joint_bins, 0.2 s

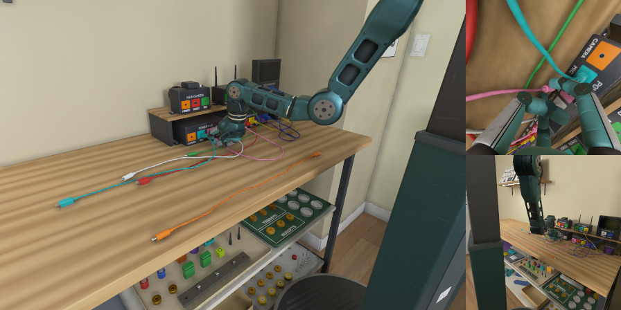R joints -37 17 85 -2 -97 28, 511 255 8, 70 11 -71, 70 11 71, 29, tips 0 29 106, 17 10 152, -17 10 153. Torso joints 722. Base. Camera -311 623 370, 81 -41 -42, -45 -89 1

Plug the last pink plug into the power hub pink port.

128 128 128 128 128 128 46 128 128 128 125 126 128 132 126 128 128 128 128 128
